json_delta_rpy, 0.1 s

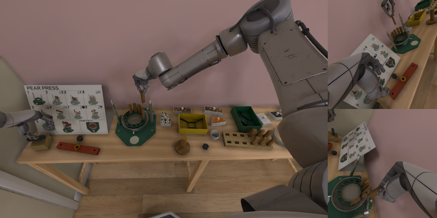R 717 -58 1095, 5 3 -100, 82 57 6, 0, tips 17 38 133, 18 59 135, 7 49 68, -11 46 60. L 607 402 1057, 0 0 -100, -72 70 0, 48, tips 13 -18 134, 24 -83 136, 6 -83 135, -11 -84 131. Base. Head -15 48. Camera 133 -19 1598, 64 -17 -75, -26 -97 0

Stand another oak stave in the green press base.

{"right": {"position": {"x": 3.1, "y": 22.9, "z": -1.7}, "rotation": {"roll": 0.1, "pitch": -0.2, "yaw": 1.6}}}
